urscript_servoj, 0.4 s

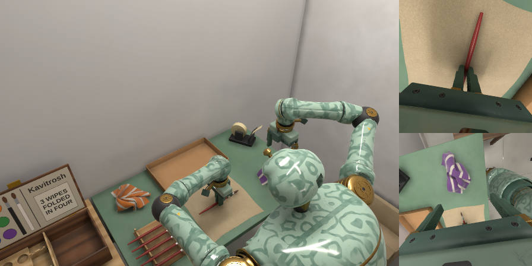R joints 136 62 -101 120 151 -120 9, 438 -277 200, 0 1 -100, -100 0 0, 110. L joints 104 8 -99 88 118 -97 19, 504 -18 13, 0 -1 -100, 100 0 0, 9. Torso joints 201. Base. Camera -163 510 1087, 64 -43 -64, -58 -81 -4
servoj([2.3724, 1.0807, -1.7626, 2.0879, 2.6435, -2.0862, 0.1489]) # right
rq_move(0) # right
servoj([1.8088, 0.1478, -1.7235, 1.5381, 2.0680, -1.6860, 0.3347]) # left
rq_move(234) # left
set_torso([0.201])
set_base([0.000, 0.000, 0.0000])

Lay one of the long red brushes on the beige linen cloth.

servoj([1.8077, 0.1493, -1.7233, 1.5367, 2.0672, -1.6862, 0.3323]) # left
rq_move(200) # left
set_base([0.000, 0.000, -0.0003])
